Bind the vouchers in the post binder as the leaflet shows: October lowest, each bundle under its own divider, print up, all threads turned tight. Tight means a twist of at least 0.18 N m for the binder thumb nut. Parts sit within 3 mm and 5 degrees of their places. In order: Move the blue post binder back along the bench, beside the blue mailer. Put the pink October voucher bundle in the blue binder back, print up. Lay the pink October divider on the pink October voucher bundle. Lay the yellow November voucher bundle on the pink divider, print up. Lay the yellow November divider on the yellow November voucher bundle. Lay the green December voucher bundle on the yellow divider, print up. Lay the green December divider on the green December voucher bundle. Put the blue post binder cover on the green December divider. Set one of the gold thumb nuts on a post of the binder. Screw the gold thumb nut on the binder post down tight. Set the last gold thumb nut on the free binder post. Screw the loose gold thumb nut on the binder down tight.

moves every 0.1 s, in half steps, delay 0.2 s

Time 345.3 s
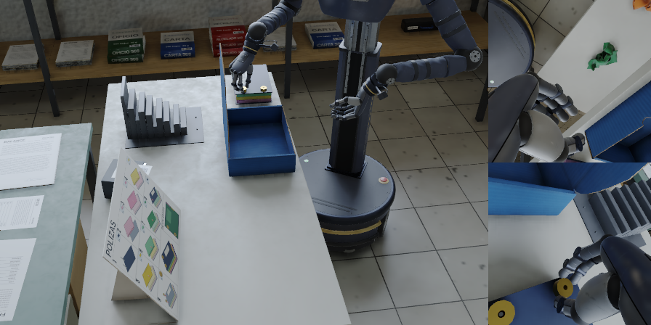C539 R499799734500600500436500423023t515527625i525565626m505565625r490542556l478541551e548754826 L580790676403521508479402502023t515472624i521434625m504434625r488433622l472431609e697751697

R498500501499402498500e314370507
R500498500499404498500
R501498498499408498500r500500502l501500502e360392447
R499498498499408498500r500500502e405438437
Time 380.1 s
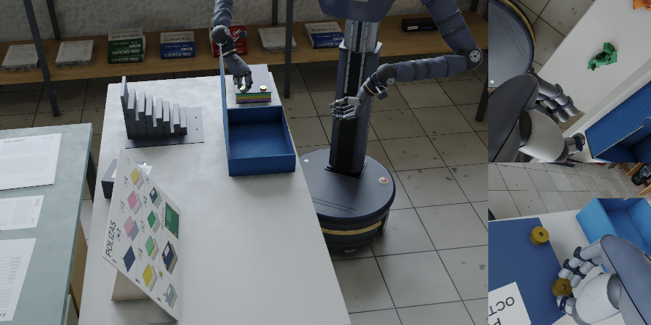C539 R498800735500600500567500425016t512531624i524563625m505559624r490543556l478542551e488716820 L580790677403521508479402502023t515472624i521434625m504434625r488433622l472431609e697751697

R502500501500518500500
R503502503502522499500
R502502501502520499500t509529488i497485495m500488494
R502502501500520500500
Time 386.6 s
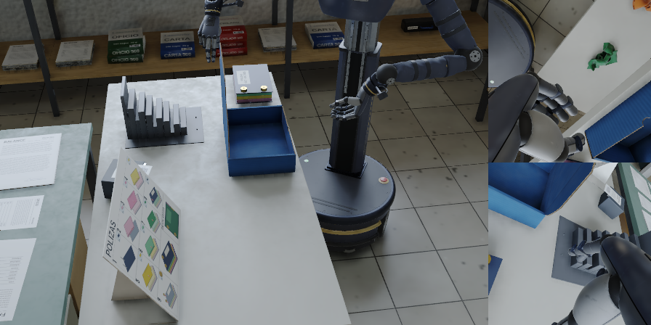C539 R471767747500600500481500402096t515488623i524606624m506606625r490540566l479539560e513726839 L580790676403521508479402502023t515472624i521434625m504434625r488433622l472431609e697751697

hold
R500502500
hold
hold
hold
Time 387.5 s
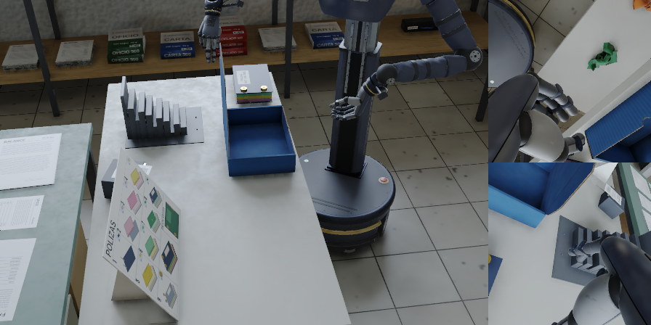C539 R471767747500600500481500402096t515488623i524606624m506606625r490540566l479539560e513726839 L580790676403521508479402502023t515472624i521434625m504434625r488433622l472431609e697751697

hold
hold
hold
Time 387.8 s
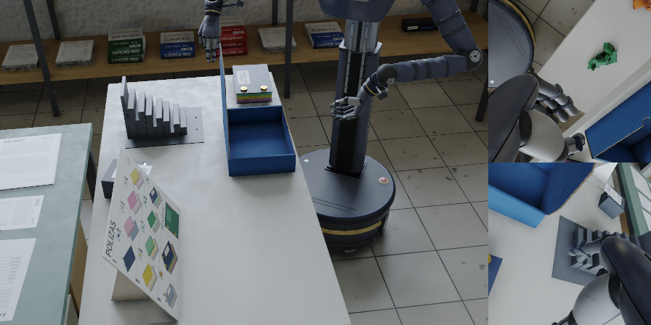C539 R471767747500600500481500402096t515488623i524606624m506606625r490540566l479539560e513726839 L580790676403521508479402502023t515472624i521434625m504434625r488433622l472431609e697751697

hold
hold
hold
hold
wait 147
done
